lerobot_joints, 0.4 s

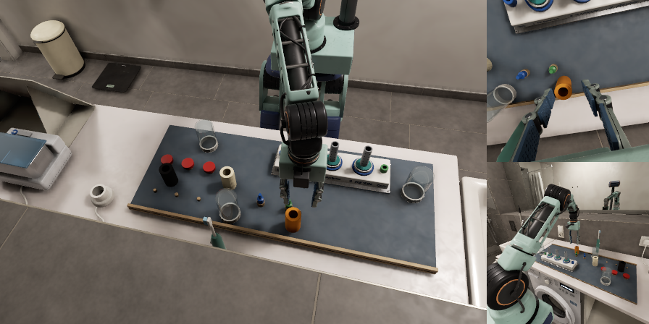R joints 10 48 28 66 -21 71 16, 644 59 141, 0 0 -100, -3 100 0, 55. Torso joints 419. Base. Camera 1085 81 914, -55 -19 -81, -20 97 -9
{"j1.pos": 9.8, "j2.pos": 47.6, "j3.pos": 28.2, "j4.pos": 66.5, "j5.pos": -21.4, "j6.pos": 70.9, "j7.pos": 15.6, "grip.pos": 40, "t1.pos": 418.9, "forward.pos": 0.0, "left.pos": 0.0, "turn_left.pos": 0.0}

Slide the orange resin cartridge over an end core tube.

{"j1.pos": 10.1, "j2.pos": 50.9, "j3.pos": 27.6, "j4.pos": 62.4, "j5.pos": -22.3, "j6.pos": 71.0, "j7.pos": 13.7, "grip.pos": 40, "t1.pos": 418.7, "forward.pos": 0.0, "left.pos": -0.1, "turn_left.pos": 0.0}
